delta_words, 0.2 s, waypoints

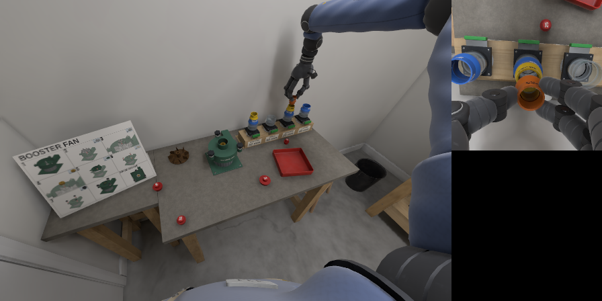R 381 476 866, -1 100 1, -94 -1 -35, 20, tips 0 -20 176, 15 23 178, -15 21 177. Base. Camera 1536, 0 73 69, 100 0 0

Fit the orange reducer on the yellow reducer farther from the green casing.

R right 1 down 4 close 15t500518493i500484494m500485494 B500500500
